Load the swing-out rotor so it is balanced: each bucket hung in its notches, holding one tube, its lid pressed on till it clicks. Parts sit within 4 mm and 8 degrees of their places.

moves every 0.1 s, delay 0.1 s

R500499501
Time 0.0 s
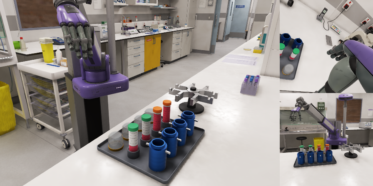C522 R457527405500600500554500416093t515490622i521603619m504605623r487605619l472601598e438491448

hold
Ri501500500r500493502l500498501
Ri502500500m501500500r500464501l501481507
Rm502500500r501442485l504457503
Rm502500500r503439464l509440482
Ri501500500r504461461l509451468
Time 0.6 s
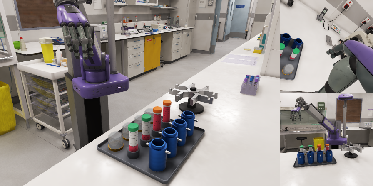C522 R457527405500600500554500416093t515490622i523603619m505605623r487559615l474571605e438491448

Rr503483472l507474470
Rl503492483
Rr500499495
R499500501
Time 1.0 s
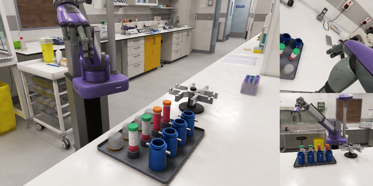C522 R457527405500600500554500416093t515490622i524603619m506605623r491531580l481533572e438491448

Rr500500498l501500499
Re499499500
hold
Re500499500
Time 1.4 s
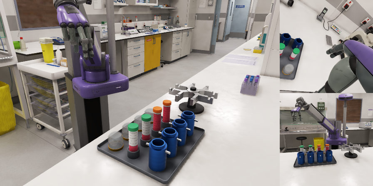C522 R457528405500600500554500416093t515490622i524603619m506605623r491532579l482532571e438491448

R500501500e500500500
Re500498500
Re499498501
Re499498501
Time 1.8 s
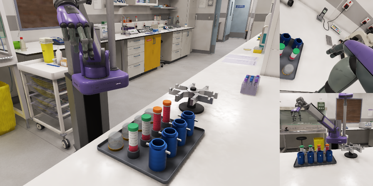C522 R457528405500600500554500416093t515490622i524603619m506605623r491532579l482532571e438490448

Re499498501
Re499498501
R499499501e500498501
Re499497501
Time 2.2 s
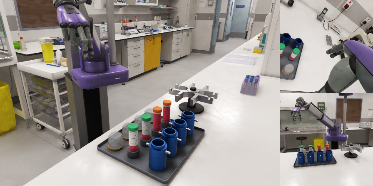C522 R457528405500600500554500416093t515490622i524603619m506605623r491532579l482532571e438489449

Re500497501
R500499501e500498501
Re500498501
hold
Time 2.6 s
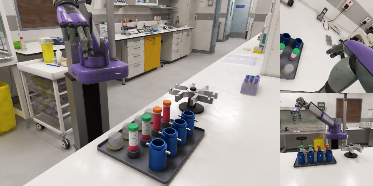C522 R457528405500600500554500416093t515490622i524603619m506605623r491532579l482532571e438488449

R499498501e499498500
hold
hold
hold
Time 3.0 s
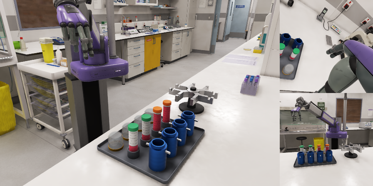C522 R457528405500600500554500416093t515490622i524603619m506605623r491532579l482532571e437488450

hold
hold
hold
B501493500
B503478500
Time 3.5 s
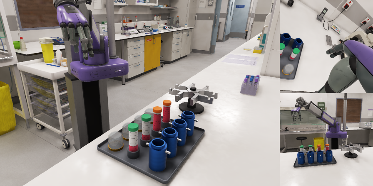C522 R457528405500600500554500416093t515490622i524603619m506605623r491532579l482532571e437488450

B505464499
B507455499
B507456500
B505464500
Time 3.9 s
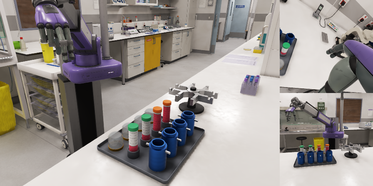C522 R442528393500600500554500416093t515490622i524603619m506605623r491532579l482532571e423488437

B503480499
hold
hold
hold
